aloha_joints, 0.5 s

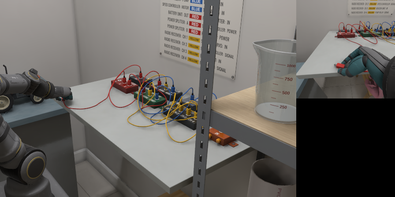R joints -23 -30 32 136 -36 29 123, 317 284 11, 30 64 -71, 91 -42 0, 8, tips 12 22 105, 14 48 106, 5 37 62. Torso joints 323. Base. Camera -134 -864 511, 56 73 -39, 80 -61 0
[-0.395, -0.526, 0.555, 2.373, -0.624, 0.498, 2.149, 0.10, 0.012, 0.022, 0.105, 0.014, 0.048, 0.106, 0.005, 0.037, 0.062, 0.323, 0.000, 0.000, 0.000]

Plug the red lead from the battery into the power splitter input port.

[-0.513, -0.397, 0.370, 2.105, -0.572, 0.681, 1.725, 0.00, 0.014, 0.031, 0.103, 0.015, 0.038, 0.103, 0.005, 0.037, 0.059, 0.323, 0.000, 0.000, 0.000]
